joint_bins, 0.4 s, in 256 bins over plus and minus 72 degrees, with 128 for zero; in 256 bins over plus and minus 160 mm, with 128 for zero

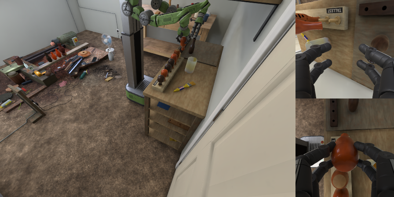R joints 3 -28 92 44 84 -135 57, 471 -83 1049, 0 54 -84, 100 -1 0, 31, tips 19 -23 146, 18 24 146, -18 25 146, -18 -24 146. L joints 11 -7 64 53 96 -149 -28, 511 148 1025, -1 -54 -84, 1 84 -54, 51, tips 18 34 146, 18 -33 146, -18 -34 146, -18 33 146. Torso joints 810. Base. Camera 721 -1198 1514, -31 59 -75, 88 48 1

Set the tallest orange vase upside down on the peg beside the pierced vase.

111 126 131 132 103 123 140 33 128 128 128 128 128 128 128 128 128 128 128 128 118 129 128 131 99 127 128 103 128 128 128 128 128 128 128 128 128 128 128 128 132 128 128 128
